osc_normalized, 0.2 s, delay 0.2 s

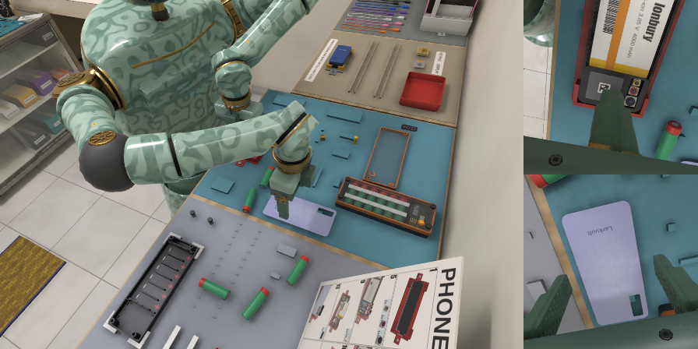R 572 -71 53, -1 1 -100, -28 96 1, 83. L 354 -1 49, 0 -1 -100, 96 28 0, 0. Base. Camera 814 -370 610, -47 43 -77, 74 66 -9

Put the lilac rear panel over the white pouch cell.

[0.008, -0.009, -0.095, 0.000, 0.000, 0.000, -0.50, 0.000, 0.000, 0.000, 0.000, 0.000, 0.000, 1.00, 0.000, 0.000, 0.000]
